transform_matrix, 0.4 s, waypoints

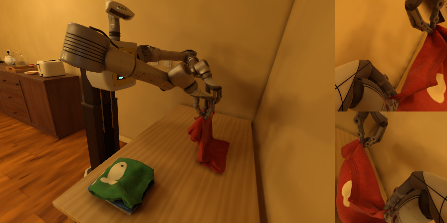R 657 -91 1024, 16 0 -99, 72 68 11, 0, tips 19 50 131, 25 61 136, 6 57 134, -11 54 132. L 658 146 1023, 16 -1 -99, -82 56 -13, 0, tips 19 -49 131, 25 -63 136, 7 -59 134, -11 -56 131. Base. Camera 777 -768 1313, -37 84 -39, 90 43 8
right matrix: -0.674 0.721 0.158 0.657 0.730 0.683 -0.002 -0.091 -0.110 0.114 -0.987 1.024; gripper: 0.000; thumb: 0.019 0.050 0.131; index: 0.025 0.061 0.136; middle: 0.006 0.057 0.134; ring: -0.011 0.054 0.132
left matrix: -0.555 -0.817 0.158 0.658 -0.828 0.561 -0.005 0.146 -0.084 -0.134 -0.987 1.023; gripper: 0.000; thumb: 0.019 -0.049 0.131; index: 0.025 -0.063 0.136; middle: 0.007 -0.059 0.134; ring: -0.011 -0.056 0.131
base: 0.000 0.000 0.000

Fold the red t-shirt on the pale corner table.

right matrix: -0.704 0.709 0.052 0.603 0.710 0.705 -0.001 -0.095 -0.038 0.036 -0.999 0.964; thumb: 0.020 0.070 0.120; index: 0.022 0.042 0.128; middle: 0.006 0.051 0.131; ring: -0.011 0.055 0.132
left matrix: -0.586 -0.809 0.046 0.600 -0.810 0.587 -0.004 0.151 -0.024 -0.039 -0.999 0.963; thumb: 0.021 -0.070 0.121; index: 0.022 -0.044 0.127; middle: 0.006 -0.054 0.132; ring: -0.012 -0.057 0.131
base: -0.001 0.000 0.000
